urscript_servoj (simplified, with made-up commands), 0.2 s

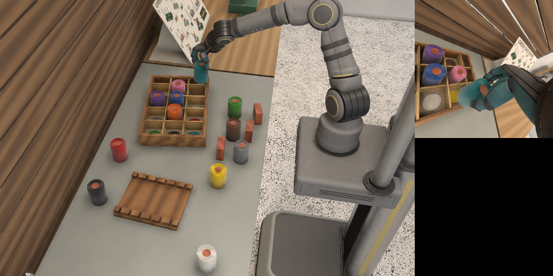R joints 59 33 49 96 115 -40 -117, 544 -214 973, 1 -1 -100, 75 -66 1, 45, tips 13 10 105, 17 68 105, 3 68 106. Torso joints 540. Base. Camera 284 1014 1878, 13 -69 -71, -98 -19 0
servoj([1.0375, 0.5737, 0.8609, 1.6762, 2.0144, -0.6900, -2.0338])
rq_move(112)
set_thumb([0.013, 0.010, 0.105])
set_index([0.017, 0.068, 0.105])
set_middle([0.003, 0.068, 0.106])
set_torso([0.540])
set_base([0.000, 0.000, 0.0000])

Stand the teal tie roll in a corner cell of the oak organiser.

servoj([1.0056, 0.4711, 0.9437, 1.8391, 2.0235, -0.6368, -1.9898])
rq_move(159)
set_thumb([0.014, 0.028, 0.102])
set_index([0.017, 0.058, 0.104])
set_middle([0.004, 0.061, 0.104])
